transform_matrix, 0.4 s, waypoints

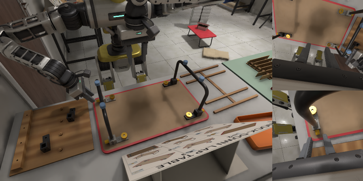R 304 -210 66, -2 43 -90, 100 6 0, 30. L 376 -4 284, 0 0 -100, 6 -100 0, 40. Base. Camera 813 -124 591, -67 17 -72, 27 96 -2
right matrix: -0.053 0.998 -0.022 0.304 0.902 0.057 0.428 -0.210 0.428 0.003 -0.904 0.066; gripper: 0.030
left matrix: 0.998 0.057 0.003 0.376 0.057 -0.998 0.001 -0.004 0.003 -0.001 -1.000 0.284; gripper: 0.040
base: 0.000 0.000 0.000

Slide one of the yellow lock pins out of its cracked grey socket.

right matrix: -0.052 0.998 -0.022 0.304 0.903 0.057 0.427 -0.196 0.427 0.002 -0.904 0.039
left matrix: 0.998 0.056 0.003 0.377 0.056 -0.998 0.001 -0.004 0.003 -0.001 -1.000 0.284
